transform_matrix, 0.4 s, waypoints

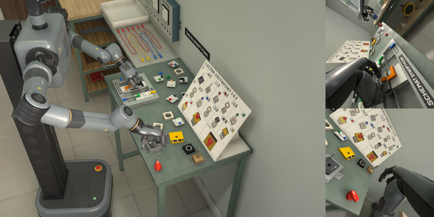R 541 -403 143, 17 -31 -93, 97 22 10, 39, tips 17 8 116, 27 84 117, 6 44 75, -13 40 67. L 426 178 31, 34 10 -93, -53 84 -10, 8, tips 17 -28 108, 25 -61 109, 6 -44 68, -13 -42 59. Camera 538 -1415 1292, 2 74 -67, 100 -4 -1
right matrix: -0.174 0.971 0.166 0.541 0.924 0.219 -0.314 -0.403 -0.341 0.099 -0.935 0.143; gripper: 0.039; thumb: 0.017 0.008 0.116; index: 0.027 0.084 0.117; middle: 0.006 0.044 0.075; ring: -0.013 0.040 0.067
left matrix: -0.775 -0.532 0.340 0.426 -0.532 0.841 0.102 0.178 -0.340 -0.102 -0.935 0.031; gripper: 0.008; thumb: 0.017 -0.028 0.108; index: 0.025 -0.061 0.109; middle: 0.006 -0.044 0.068; ring: -0.013 -0.042 0.059

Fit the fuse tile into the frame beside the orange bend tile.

right matrix: -0.167 0.972 0.165 0.541 0.925 0.213 -0.316 -0.402 -0.342 0.099 -0.934 0.143; middle: 0.006 0.044 0.074; ring: -0.013 0.040 0.066
left matrix: -0.775 -0.532 0.341 0.426 -0.532 0.841 0.102 0.178 -0.341 -0.102 -0.935 0.021; gripper: 0.004; thumb: 0.018 -0.030 0.106; index: 0.025 -0.058 0.107; middle: 0.006 -0.044 0.067; ring: -0.014 -0.042 0.059
